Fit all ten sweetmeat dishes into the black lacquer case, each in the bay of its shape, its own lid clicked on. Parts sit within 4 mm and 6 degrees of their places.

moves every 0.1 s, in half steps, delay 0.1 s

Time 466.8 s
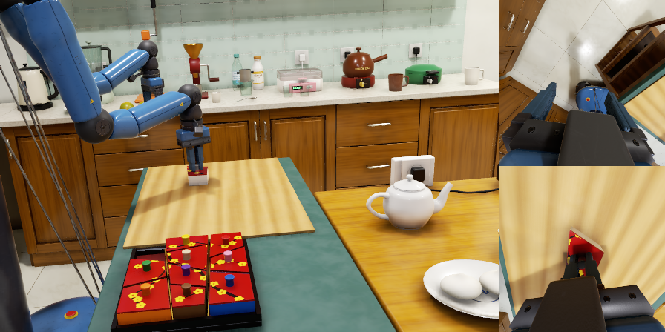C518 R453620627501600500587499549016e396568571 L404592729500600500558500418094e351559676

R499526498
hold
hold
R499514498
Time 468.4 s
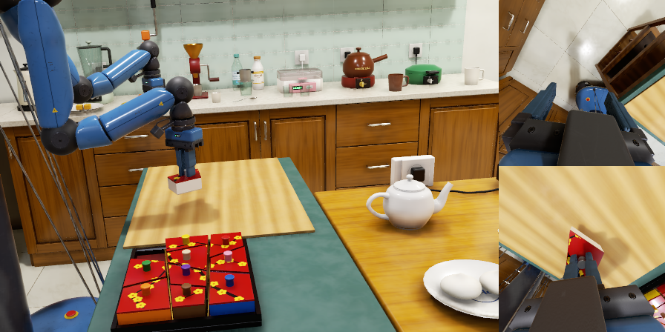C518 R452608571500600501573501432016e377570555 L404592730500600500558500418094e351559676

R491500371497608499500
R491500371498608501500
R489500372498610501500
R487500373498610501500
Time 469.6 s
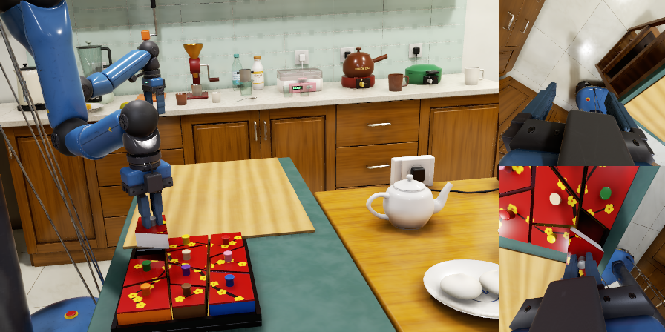C518 R443608492500600501416501446016e390570548 L404592729500600500558500418094e351559676

R495498471
hold
R501498497
hold
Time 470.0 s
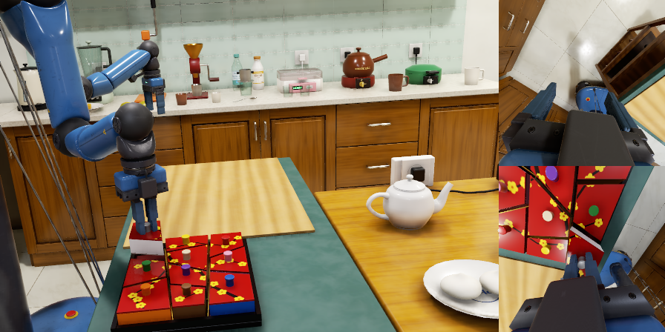C518 R442608489500600501416500446016e391569546 L404592730500600500558500418094e351559676

hold
hold
R500518500
R500536500500502500500
R500540500
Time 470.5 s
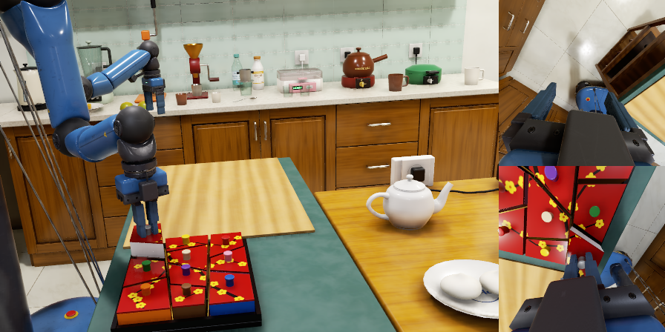C518 R442612489500600501415500447016e390570546 L404592730500600500558500418094e351559676

R500534500
R498530501
R498524501
hold
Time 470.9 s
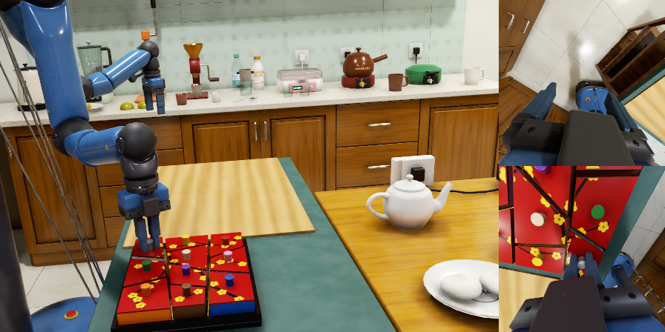C518 R442619489500600501415500447016e390570547 L404592729500600500558500418094e351559676

R500502500
R500502500500500500500
hold
R500502500500500500518
hold
R500500500
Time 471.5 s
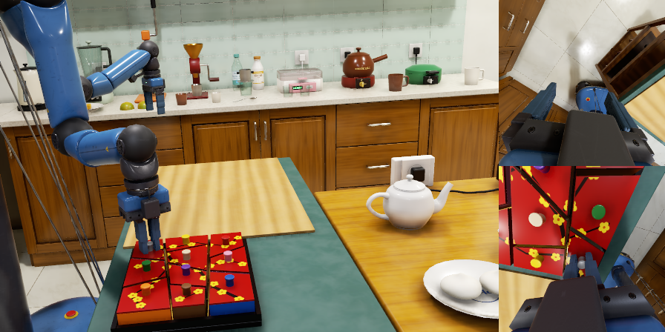C518 R442619489500600500415500447016e390570547 L404592730500600500558500418094e351559676

hold
hold
R500496500
R501490502500500500540
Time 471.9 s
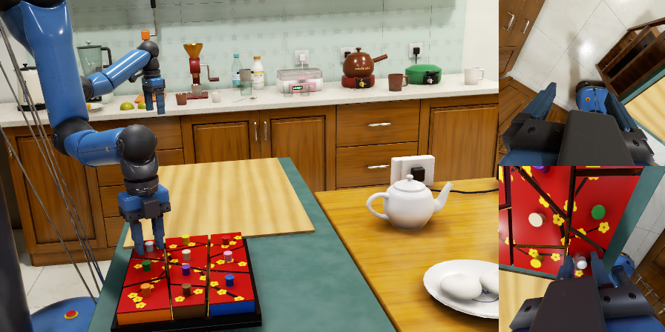C518 R442619489500600500415500447033e389570547 L404592729500600500558500418094e351559676

R500472504500500500540
R502454513500500500540
R508448545500500500532
R515454582
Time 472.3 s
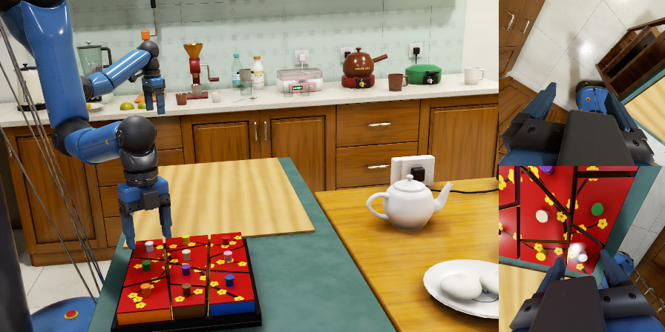C518 R443613490500600500415500447076e390570548 L404592729500600500558500418094e351559676

R521468608
R523482620
R521490608
R516496583
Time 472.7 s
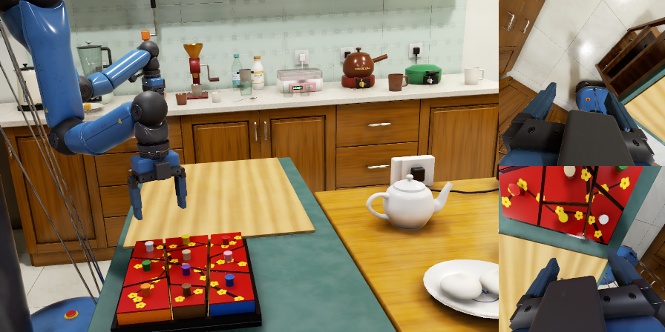C518 R447606512500600499415499447093e384570555 L404592730500600500558500418094e351559676

R510500553
R505502529
R503500512
hold
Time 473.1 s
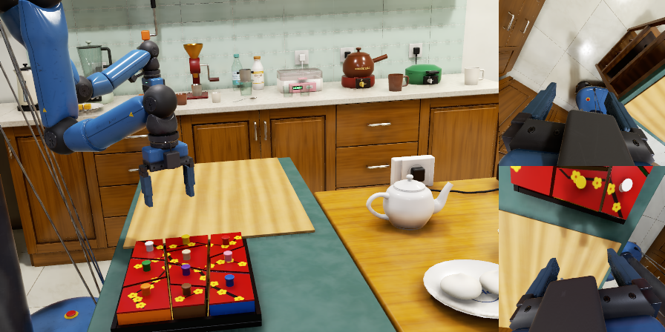C518 R449605525500600500415499447093e380570557 L404592729500600500558500418094e351559676

hold
hold
hold
hold
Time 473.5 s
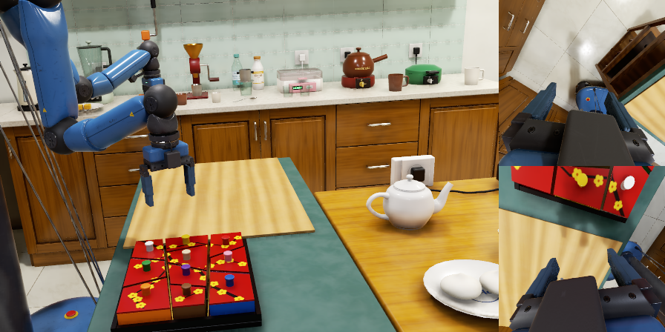C518 R449605525500600500415500447093e380570557 L404592730500600500558500418094e351559676

hold
hold
hold
hold
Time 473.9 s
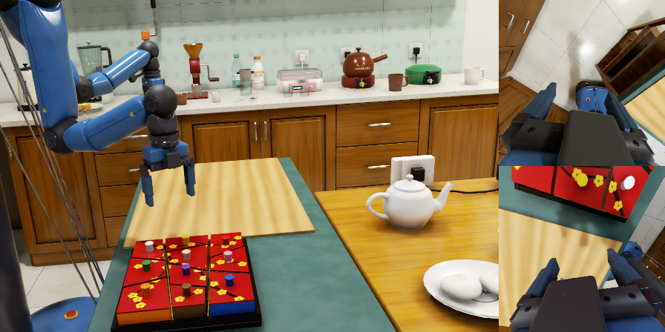C518 R449605525500600500415500447093e380570557 L404592730500600500558500418094e351559676

done
